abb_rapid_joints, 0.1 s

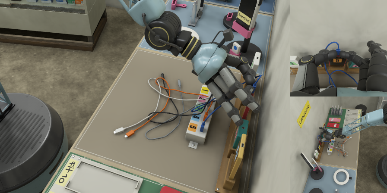R joints -11 59 -15 79 5 -24 99, 1103 8 171, 92 -7 -39, -7 -100 1, 5, tips 0 -16 159, 30 95 176, 0 12 161, -30 103 173. Torso joints 521. Camera 1022 -598 721, -23 64 -73, 94 33 -1
MoveAbsJ [-11.1,59.1,-14.8,79.4,5.2,-23.6,99.1], vmax, fine, tool0;
g_MoveTo 4.7;
Set_thumb [0.0,-15.8,159.3];
Set_index [30.3,94.6,176.5];
Set_middle [0.0,12.2,161.1];
Set_ring [-30.3,103.1,173.3];
Set_torso [521.4];

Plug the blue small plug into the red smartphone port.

MoveAbsJ [-11.1,59.6,-14.8,79.2,5.3,-23.5,99.0], vmax, fine, tool0;
g_MoveTo 0.0;
Set_thumb [0.0,7.1,142.3];
Set_index [30.3,94.5,176.6];
Set_middle [0.0,-22.8,133.3];
Set_ring [-30.3,107.8,170.1];
